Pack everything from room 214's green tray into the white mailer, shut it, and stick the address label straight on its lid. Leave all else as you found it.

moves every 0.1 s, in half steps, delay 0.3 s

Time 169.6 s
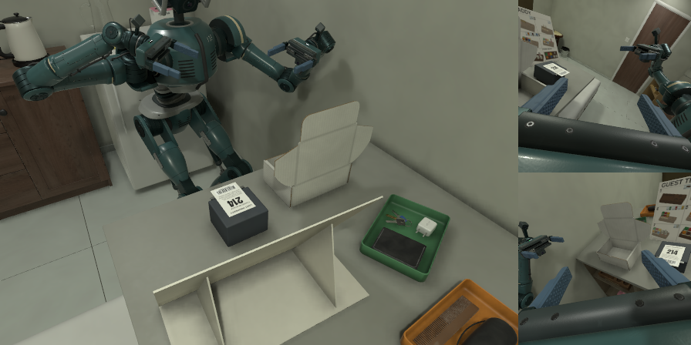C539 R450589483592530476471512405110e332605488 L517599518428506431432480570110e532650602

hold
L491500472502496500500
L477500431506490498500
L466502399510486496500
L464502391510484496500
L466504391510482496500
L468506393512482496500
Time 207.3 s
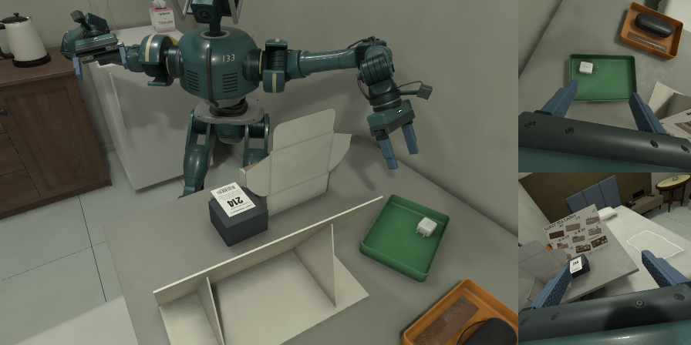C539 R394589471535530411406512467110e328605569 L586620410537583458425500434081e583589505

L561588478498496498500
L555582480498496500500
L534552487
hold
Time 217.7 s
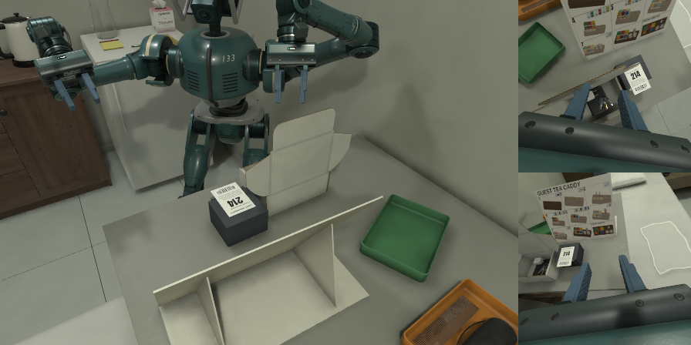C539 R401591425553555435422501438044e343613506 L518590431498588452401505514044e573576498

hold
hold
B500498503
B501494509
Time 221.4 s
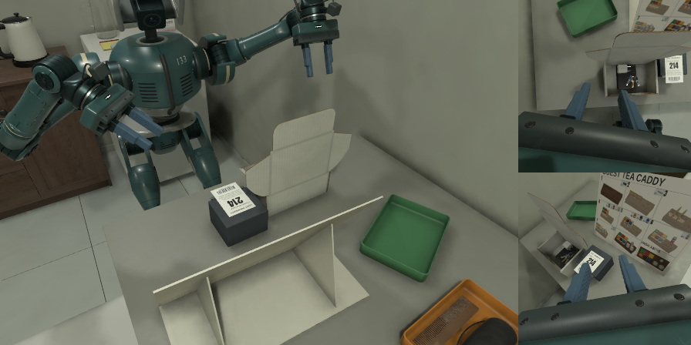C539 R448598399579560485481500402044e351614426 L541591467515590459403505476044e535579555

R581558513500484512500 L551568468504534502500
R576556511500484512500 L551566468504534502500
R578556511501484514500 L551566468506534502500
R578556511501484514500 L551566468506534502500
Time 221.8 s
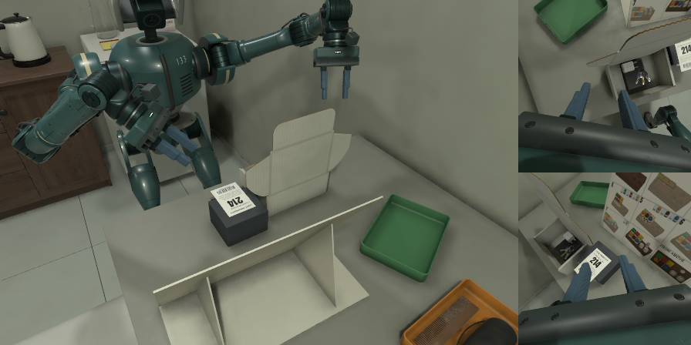C539 R465610401573568495493499400044e366615425 L551605460502592462400503501044e536585549

R572554511500484512500 L549562472504530502500
R546534508 L531540483502520500500
hold
R500498500498500500500
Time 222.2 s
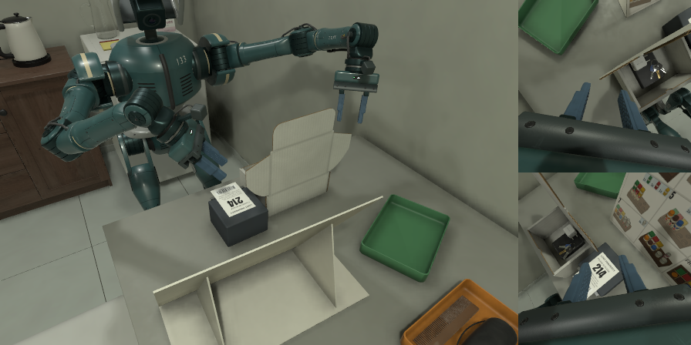C539 R479621404567574502504500400044e382615427 L561617454493593465402501522044e536590537

L500498500
R500500500
hold
hold
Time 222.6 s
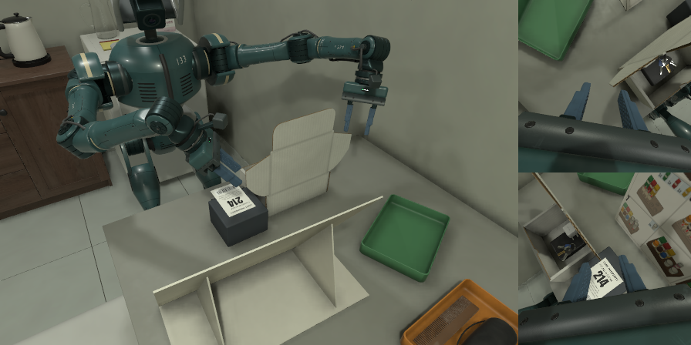C539 R487626405564577506510500400044e389614429 L566624451489594468406500534044e534592531

hold
hold
hold
R510518508 L488516492
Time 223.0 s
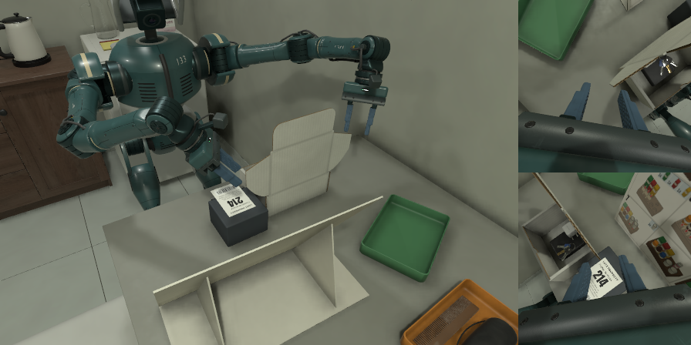C539 R487626405564577506510500400044e388614429 L566624451489594468406500534044e534592531

R523536517 L475532485
R533546523 L469542481
R531540521500500500460 L469536485500500500460
R517524521500500500460 L470524501500500502460
R499508522500500500460 L473508519500500502461e511496536
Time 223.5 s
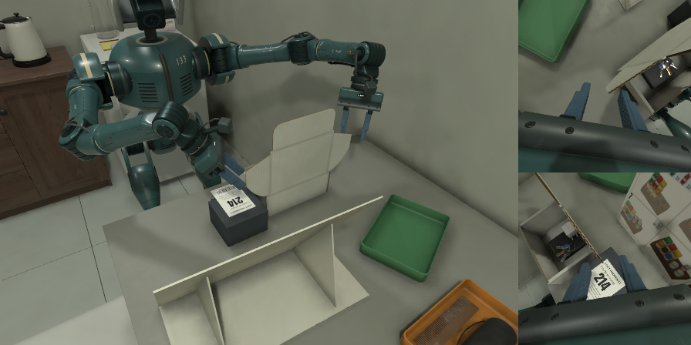C539 R490631407564577506510500400044e389616429 L563629449489594468406501534044e535594532

R491500528500500500466 L465498529
R491500532500502500500 L457498528500498500500
R495500530502514500500 L465498517500488500500
R499500522502528500500 L482498509500478500500
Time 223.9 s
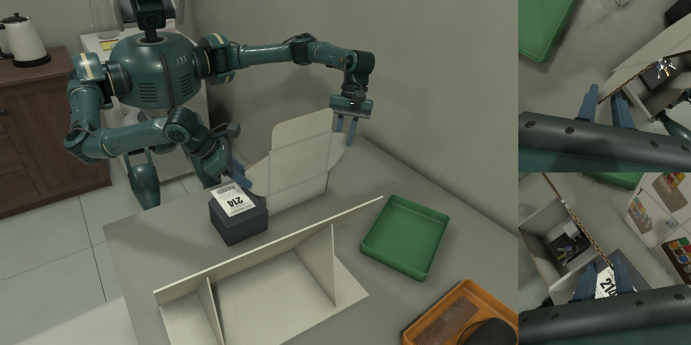C539 R492635412564577506510499400020e391619430 L557633450489594468406500533017e537595536

R499500514502536500500 L490498506500472500500
R501500514500536500500 L490500504500470500500
R501500516500536500500 L490500502500470502500
R503500516502538500500 L490500502500470502500
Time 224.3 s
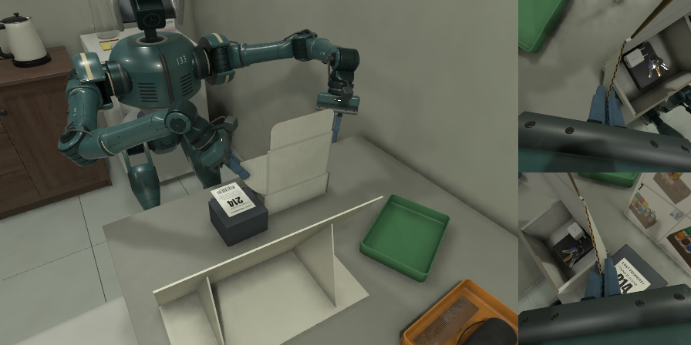C539 R492635418564577498497500400002e387621429 L550633454492594467403500524002e538595544

R505500516502538500500 L490498500500470500500
R507500516502538502500 L490498500500470500500
R507502516502536502500 L490500500500470500500
R507502516502536500500 L490500500500470500500
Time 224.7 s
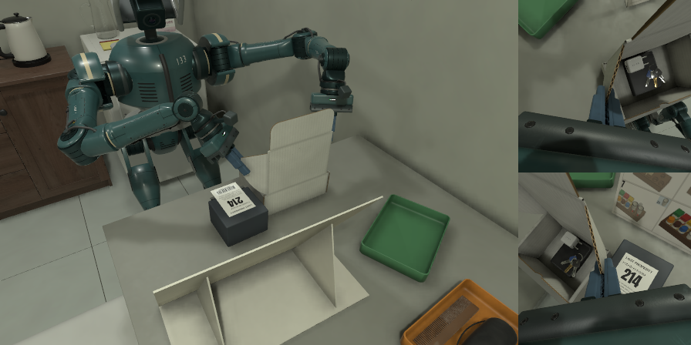C539 R492635421562576481471500404002e387620429 L548633454499594466400500504002e539594547

R507502514502538500500 L490500498498470500500
R509502514502536502500 L490500496500470500500
R511502514502536502500 L490498496500470500500
R513502514502538502500 L490500496500470500500
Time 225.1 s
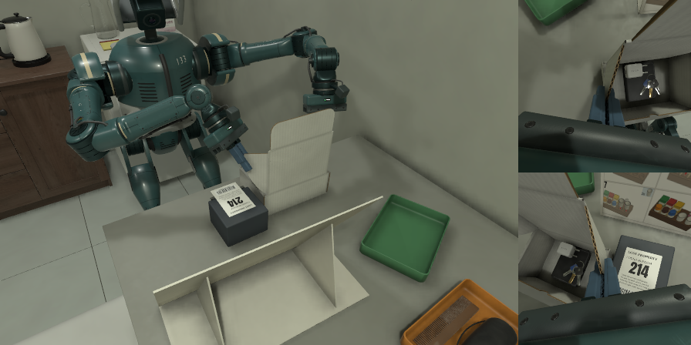C539 R494635424555576465447500415002e392618431 L545633454506594466401500483002e539593547

R513504514502538502500 L490500496500470500500
R512504512502536502500 L490500494500470500500e494486490
R512504510502536502500 L492500494500470500500e494486488
R512504510500534500500 L492500496498472500500e494486492
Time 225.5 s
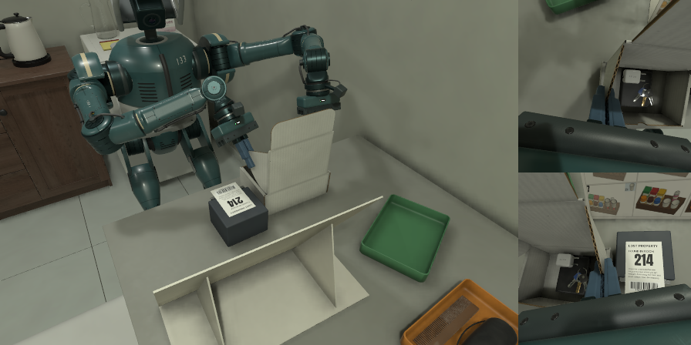C539 R496635427544576452426500432002e401615434 L542633453513594469407500463002e538592546

R504510512492522494500 L492506504488482494500e503498518
R497516514480508487500e494498494 L492512512478492487500e505502522
R491522514475502485500e481490487 L493516516471498483500e514520558
R491524514473500483500e483486487 L493518518471500483500
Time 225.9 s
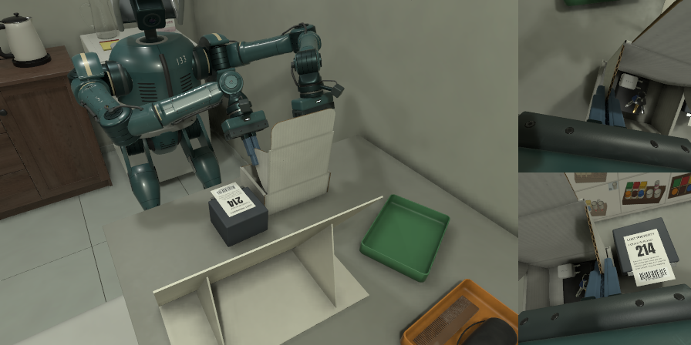C539 R499635429531575442412500453002e411613441 L540633452519594470416500446002e537589543

R492524512473500485500e490488492 L493520518471500483500
R492526510473500485500e494484496 L493522516471500483500
R490526510473498485500e496480498 L495522514473502483500
R490528508474496487500e502482502 L497524514475504483500
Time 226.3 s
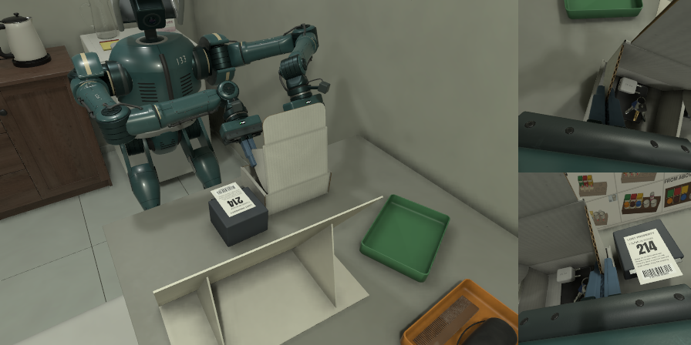C539 R497639432539557428412501453002e409611439 L538636455530582452416499445002e539592554

R492530506474498487500e512484510 L496524512475504483500
R494528506478500487500e521488515 L496524510475502485500
R496520504486500493500e512494510 L498516506486500491500
hold
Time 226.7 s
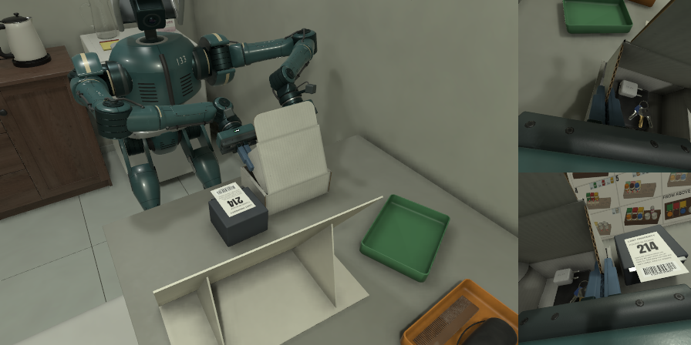C539 R495643434547536419413501450002e408607439 L537641458539566436415499448002e540599564

R498508500
hold
hold
hold
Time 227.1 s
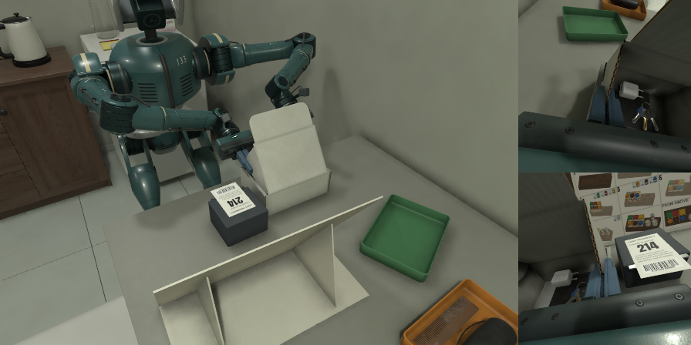C539 R495645435549525416413500450002e411605441 L536643460542556429414499448002e540603568

L500502500502498502513
hold
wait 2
L494486510
L483464533
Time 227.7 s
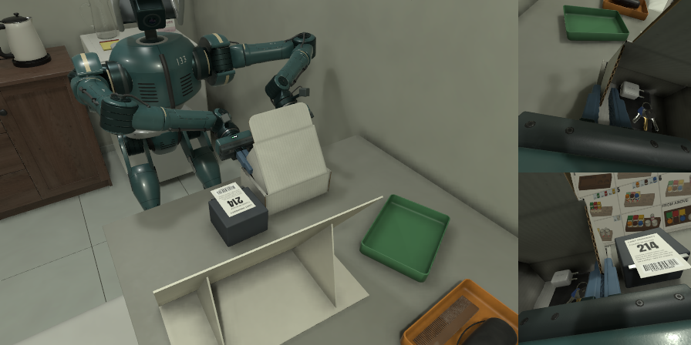C539 R495645435549524416413500450002e411605441 L536644460542557430415499448015e540603568

L487450540502508500508
L505450528502522500500
L522456509502532500514
L532460501502536500500
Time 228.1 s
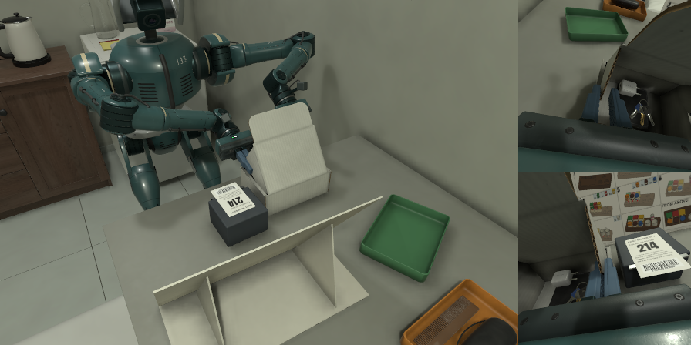C539 R495645435549524416413500450002e411605441 L534639464542557430414499448015e540603571

L536460499502538500508
L538460501502536498500
L538460501502536498509
L536460501502538498500
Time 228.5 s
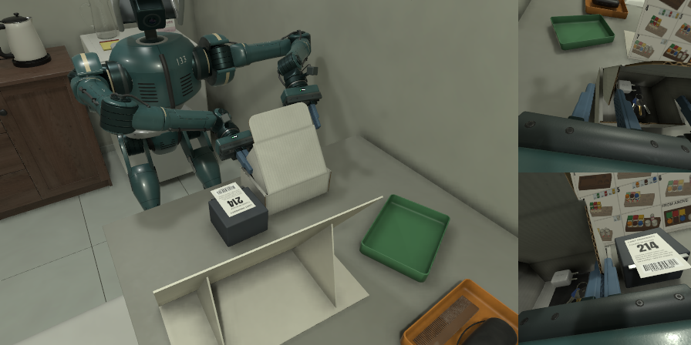C539 R495645435549524416413500450002e411605441 L539629466525559423405500469035e538605582

L534462499502538500508
L528464497502538500500
L522466495502538498509
L516468493502538498500
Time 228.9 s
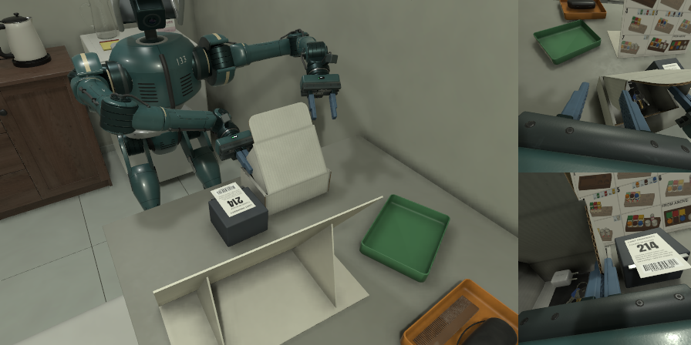C539 R495645435549524416413500450002e411605441 L547621467505559420400501494052e537606584

L508472490502536498505e508472456
L501476484502536498500
L493480480502536498500
L485486479502536500500
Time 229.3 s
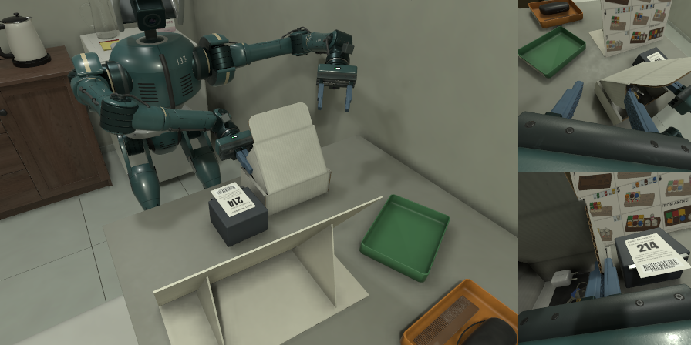C539 R495645435549524416413500450002e411605441 L552613465484560422402501521069e538603579

L477488475502536500500
L471492471502538500500
L463494465502536498500
L457498464502536498500
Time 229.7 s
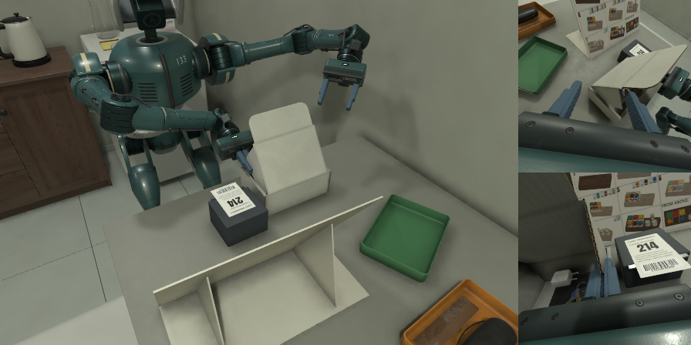C539 R495645435549524416413500450002e411605441 L550609461465562430411501546069e540598568

L455500464502536500500
L455502464502536500500
L453502462502536500500
L453500462502534498500
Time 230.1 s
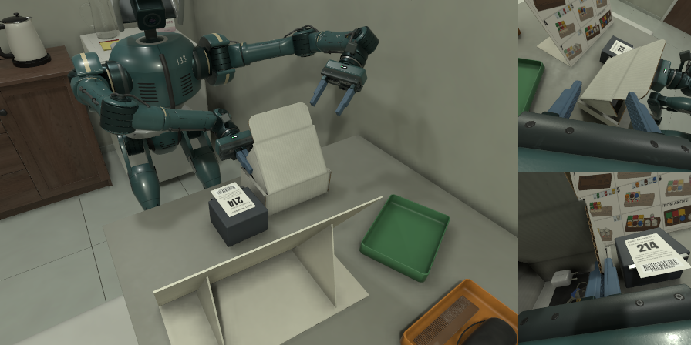C539 R495645435549524416413500450002e411605441 L542608454448563443427501568069e540595554

L457506482502528498500
L465512515e505500514
L473524539e518508557
L478534543e520516563
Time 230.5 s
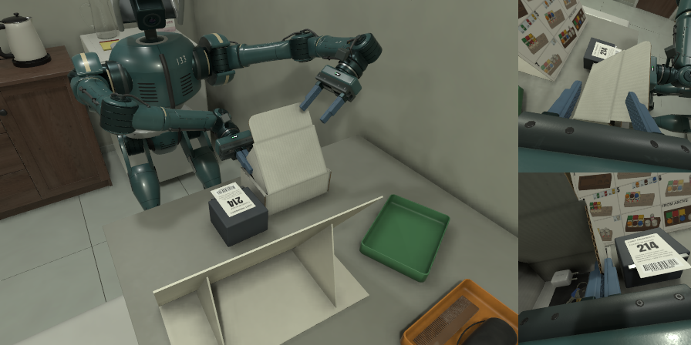C539 R495645435549524416413500450002e411605441 L532609447436564459446500584069e536593537

L483544531e514518550
L489552520e511520530
L496558510
L504558500
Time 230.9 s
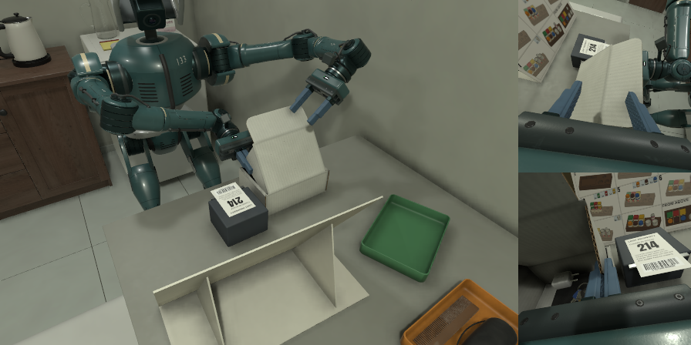C539 R495646435549524416414501450002e411606441 L526614453434564460449501586069e538595544

L508554490
L511550482
R500504498504502502500 L513542480500500498486
L511534482
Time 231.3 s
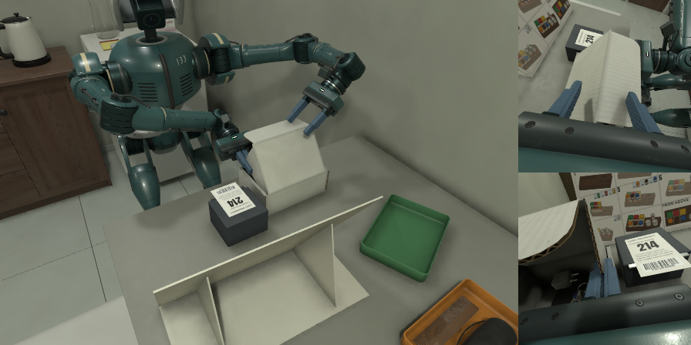C539 R495646435549524416414501450002e411606441 L525624455434564461449500586070e540599548

R500504500504502502512 L508524488
Re502492502 L506514492
L504508496
hold
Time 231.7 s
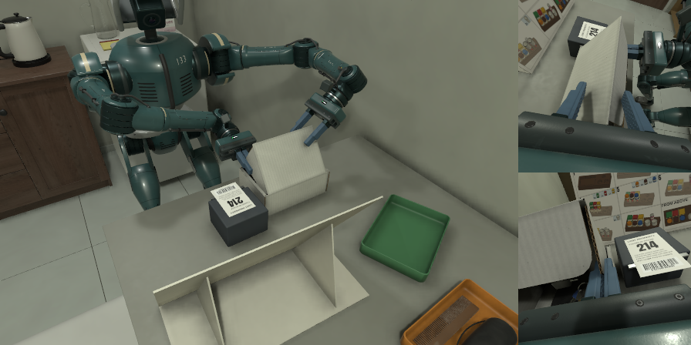C539 R495646435548524416413501450002e411606441 L527631452434564461450500586056e540602545

hold
hold
hold
R500500500 L502504498
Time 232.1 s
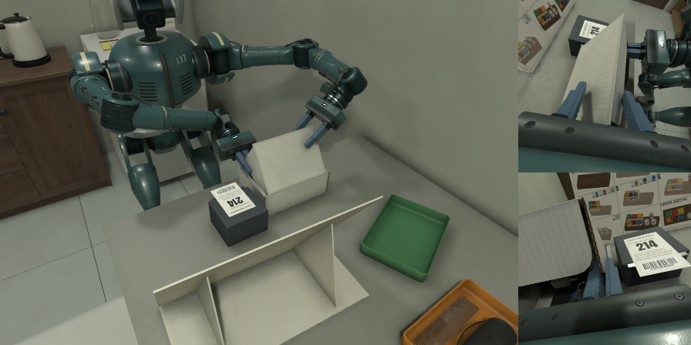C539 R495646435548525416413500451010e411605441 L527632451434564461450500586056e540602544

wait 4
R502502500
hold
hold
hold
R479492535500502500500e513464516
R456484562500504500500e519428529 L502504498500500500497
R432482549e503410524 L500508502494500496497
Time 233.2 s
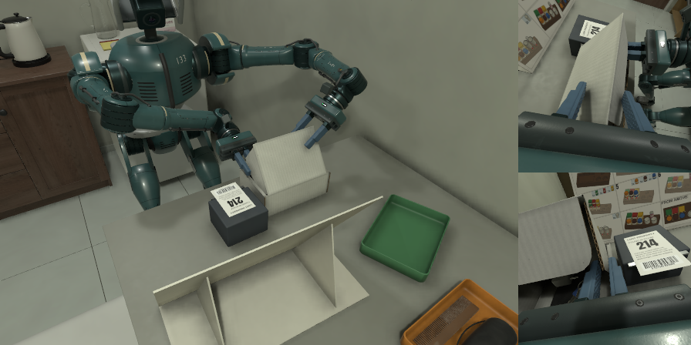C539 R495646435548526416413501451014e411605441 L527632451434564461449500586056e540602544

R418488511498500502500e480410513 L498512504486502493497
R426492491492498512500e472430505 L496516508484502489500
R446496488487494524503e478454505 L498518508484502489497
R472500489483492531500 L498518506484502489500
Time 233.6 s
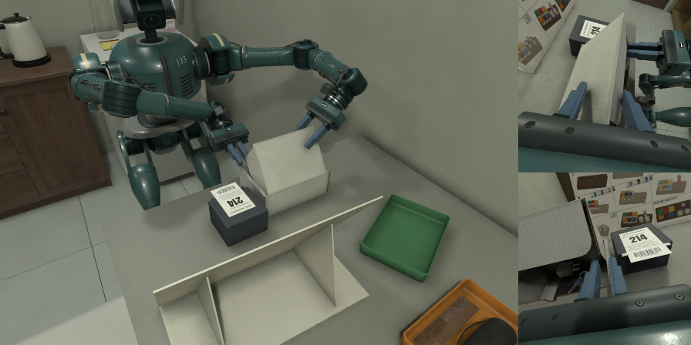C539 R487644444547526416412501452014e413593445 L527632451434564460450502586054e540603545

R490500490483492531500 L498520506484500491497
R500502492483492531500 L498520506482500491500
R502502492483492531500 L496522508484500491500
R498502492483490531500 L498522506484500489500
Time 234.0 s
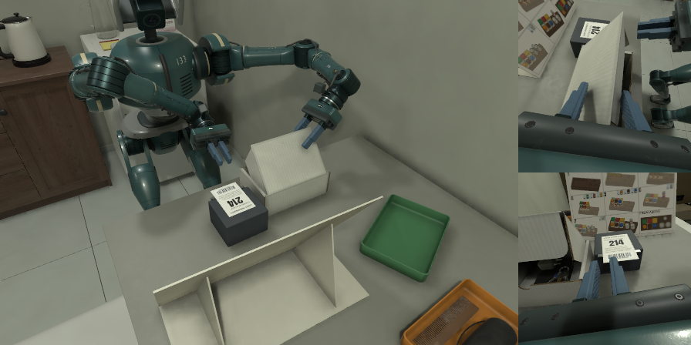C539 R475643441547525415416485449017e408582446 L526635453438563453452516586051e541604552

R494502490483490531503 L498522506484500489500
R490502490483490531500e503476518 L498522506484500491500
R490502492483490531500 L498520506484500491500
R490500492481490531500 L498522506484498491500
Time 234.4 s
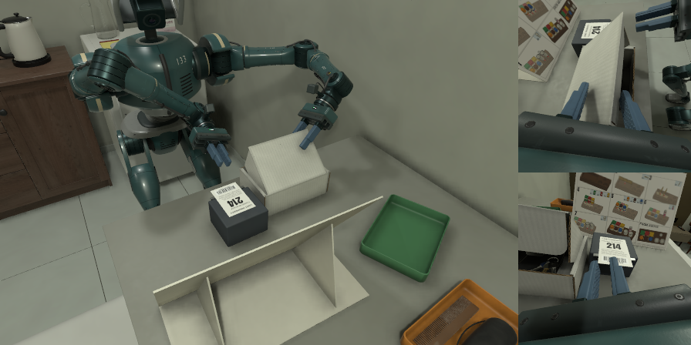C539 R475643440547525415425460447017e409578449 L526638454443561445453531583049e541607559

R490500492483492529500 L498522506484498489500
R490500490483492529500 L498522504484500489500
R490502492483490531503 L498520504488500492517
R490502492483490531500 L496514510506500502500
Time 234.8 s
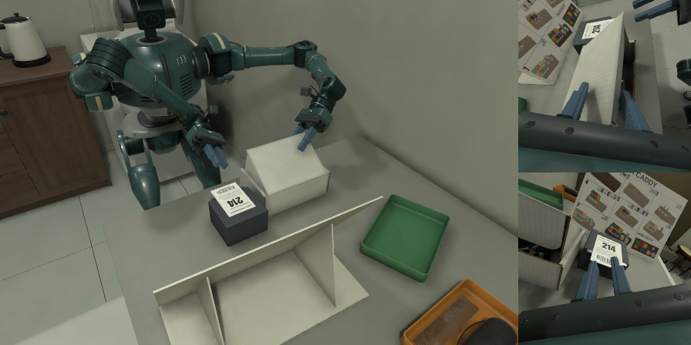C539 R473643438547524415440438449020e409574452 L525641456447557438456544578049e541609565

R490500492483490531500 L493510516524500513500
R488500490481490531500e496490506 L494502512533500517500e503484476
R488500490481490531500e494496498 L496498506535500519500
R490502490483492529500e494496498 L498494504535500519500
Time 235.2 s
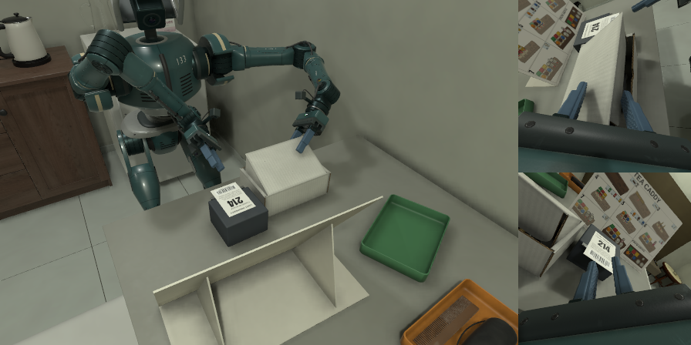C539 R470643436548523415459421455023e409570455 L524645457449555434458551575059e541611568

R490500490483492529500e494496500 L496496506535500519500
R490500492483490529503e494494502 L496502508535500519500
R490500492483490531500e494494500 L494506510535500519500
R490502492483490531500e496492502 L494514510535500517500
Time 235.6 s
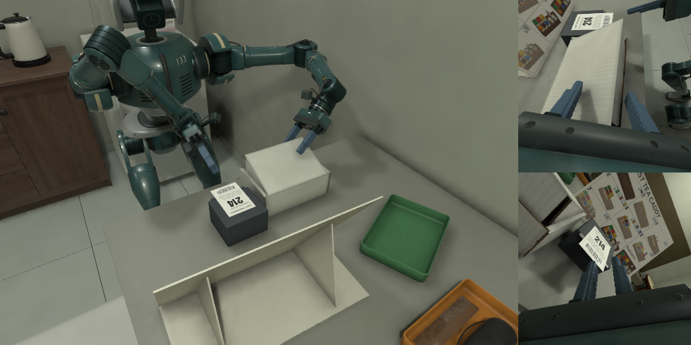C539 R468644434549523416481409464023e408568456 L523644459441562448453526584067e541608562

R490502492483492529500e494496498 L494522510531500517500
R494500494489496516500 L494528510524500513500
R498500498496498506500 L496526510518500509500
R500500500 L504488508
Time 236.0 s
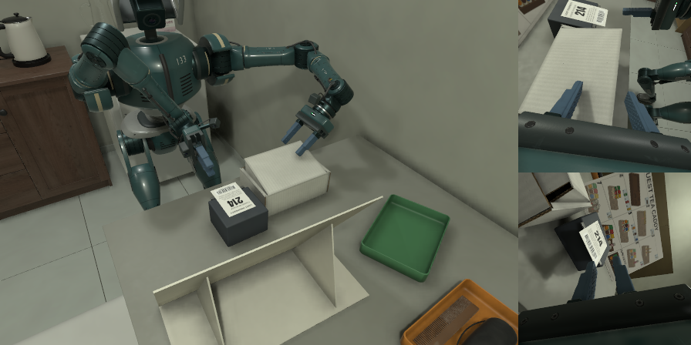C539 R466644433550523416504403476026e407567456 L522644461433564463451499587066e541606555

L512446504504500500489
L522428489498496496500
L529436473496492492468
L538450455492488488500
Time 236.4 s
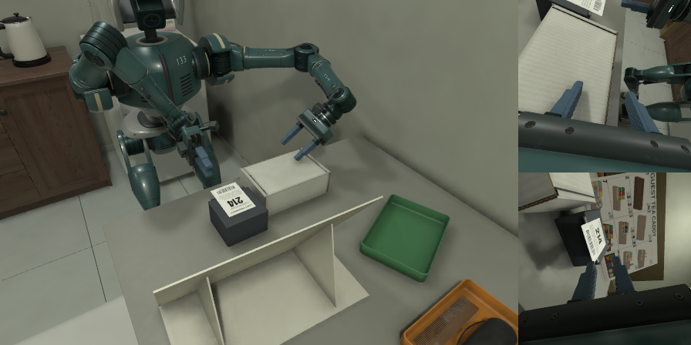C539 R465644432550522416512403481026e407567456 L522647463428564471451484586066e541607552

L544458438489484484465e491470464
L549464430489482482500
L546468434489482482500
L528480457494488488500
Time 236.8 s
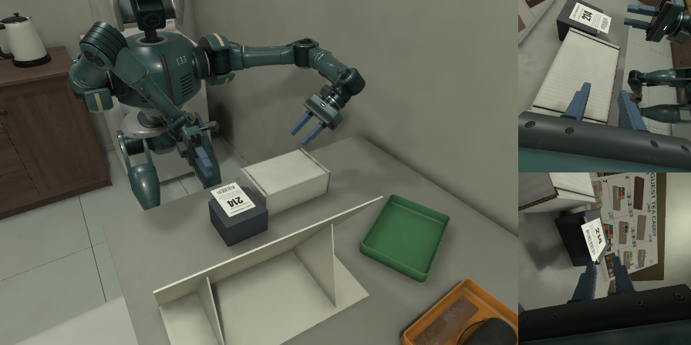C539 R465644432550522416512403481026e407567456 L528634458433566466446490584039e540603548

hold
hold
hold
hold
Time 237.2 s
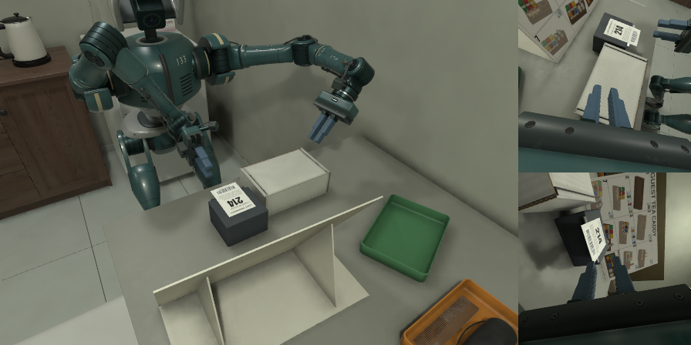C539 R465644432550522416512403481026e407567456 L536627446446570454437501578013e538598540

R504514490494500496500e509530482
R507530482488502492500e521560469
R509540478484502491500e531568477
R511536478484500491500
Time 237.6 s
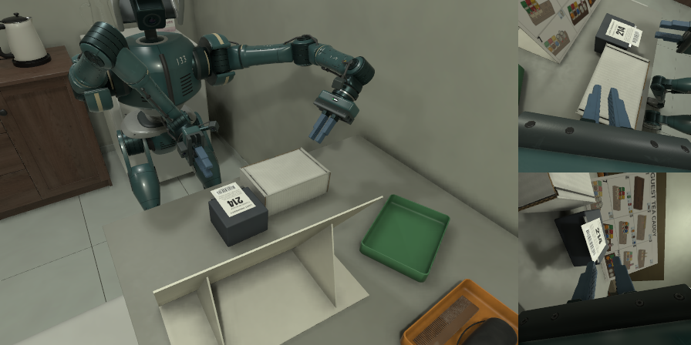C539 R465644432550522416512403481026e407567456 L537627445446571454437502577013e538598540

R519524469
R523512461496500498500e497526482
R515504471
hold
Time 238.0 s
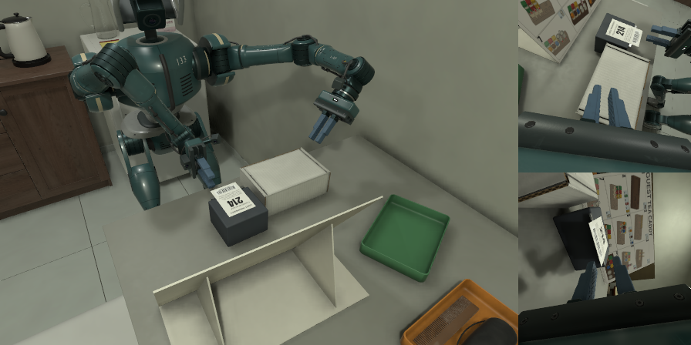C539 R467651428551510414505401491026e412579451 L537627445446571454437502577013e538598540

hold
R500500502500500500474
R500500500
hold
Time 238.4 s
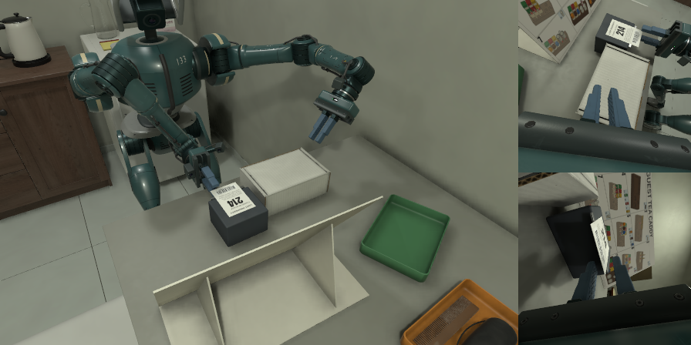C539 R470652422551508414505400493026e412582449 L537627445446571454437502577013e538598540

hold
hold
hold
hold
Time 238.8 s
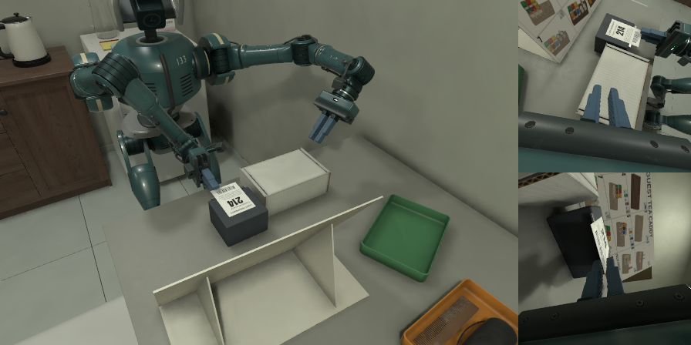C539 R470652422551508414505400493004e412582449 L537627445446571454437502577013e538598540

hold
R498472504
R500442510
R511432524
R527438533
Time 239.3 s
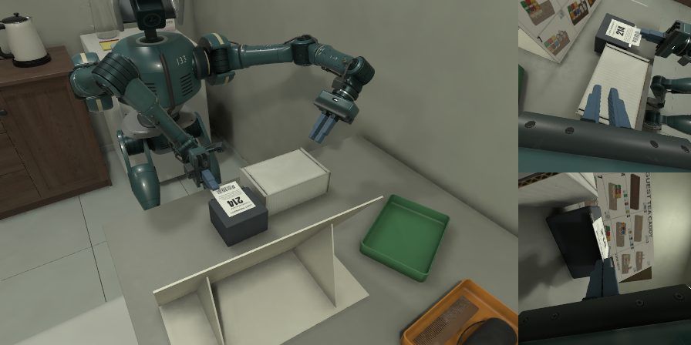C539 R470652422551508414505400493000e412582449 L537627445446571454437502577013e538598540

R552452546
R572462557
R584476563500502500500e543522526
R586486565e549534526
